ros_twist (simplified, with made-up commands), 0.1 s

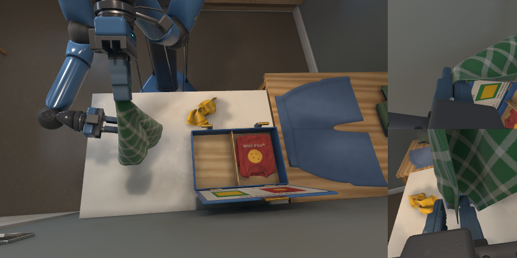R 512 -120 271, 8 97 -24, 100 -8 -1, 22. L 563 -36 601, 88 0 -47, -47 0 -88, 6. Base. Camera 751 64 947, -31 9 -95, 6 100 7

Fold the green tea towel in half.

right_twist: {linear: {x: 0.000, y: 0.000, z: 0.000}, angular: {x: 0.00, y: 0.00, z: 0.00}}
right_gripper: {position: 0.022}
left_twist: {linear: {x: 0.000, y: 0.000, z: 0.000}, angular: {x: 0.00, y: 0.00, z: 0.00}}
left_gripper: {position: 0.003}
cmd_vel: {linear: {x: 0.000, y: 0.000}, angular: {z: 0.00}}
